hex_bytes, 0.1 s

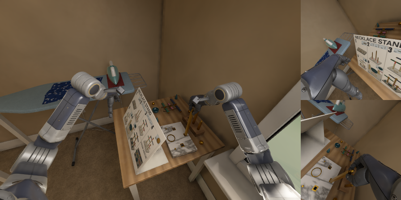R 234 451 445, 0 100 0, -26 0 97, 0, tips 18 39 124, 18 59 125, 6 45 63, -10 43 56, -22 42 50. L -188 411 441, 0 100 0, -7 0 -100, 96, tips 15 12 123, 21 -106 124, 4 -106 125, -13 -107 122, -28 -104 102. Base. Head 4 39. Camera 1435, 0 64 77, 100 0 0

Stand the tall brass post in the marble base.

800800800800800800FFF800800800800800800800800800800800800800800800800800800800800800000800800800800800800800800800800800800800800800800800800800800
